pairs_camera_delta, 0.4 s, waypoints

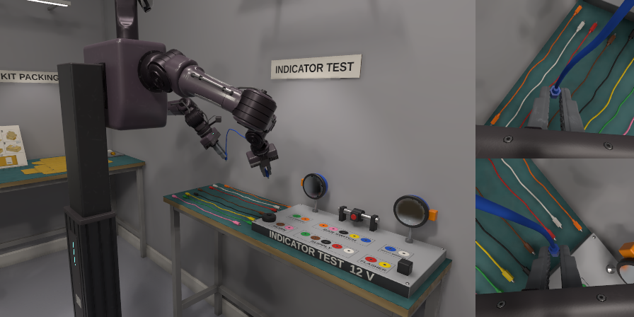R 116 55 1328, 23 69 68, 94 -33 2, 12. L -62 -17 1488, 60 76 25, -23 46 -86, 12. Base. Camera 1316, 1 -98 -21

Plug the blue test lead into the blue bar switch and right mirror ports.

R: position x=-4 y=-79 z=-7 rotation rx=+7.9 ry=+5.3 rz=+20.8 grip=-12 | L: position x=+61 y=-33 z=-49 rotation rx=-16.3 ry=-14.6 rz=-4.0 grip=-12 | base forward=+0 left=+0 turn_left=+0.0
